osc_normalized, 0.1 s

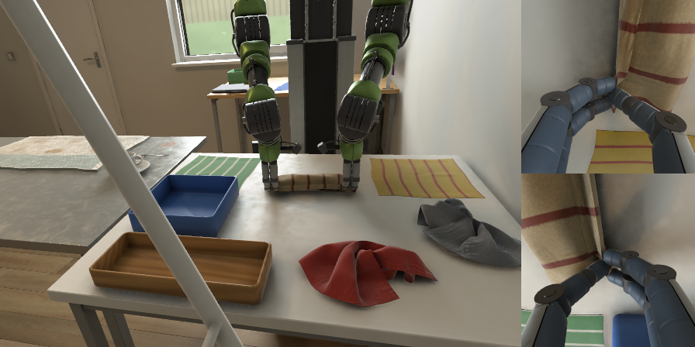R 420 -117 32, -5 0 -100, 100 6 -5, 0, tips 0 -8 146, 12 4 147, -12 5 147. L 403 93 31, -5 0 -100, -100 -6 5, 0, tips 0 8 144, 12 -2 145, -12 -2 145. Base. Camera 1228 40 451, -88 -21 -42, -19 98 -7

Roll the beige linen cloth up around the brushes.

[0.000, 0.000, 0.000, -0.002, 0.003, 0.000, 1.00, 0.000, 0.000, 0.000, 0.000, 0.000, 0.000, 0.000, 0.000, 0.000, 0.000, 0.000, 0.000, 0.000, 0.000, 0.000, 1.00, 0.000, 0.000, 0.000, 0.000, 0.000, 0.000, 0.000, 0.000, 0.000, 0.000, 0.000, 0.000]
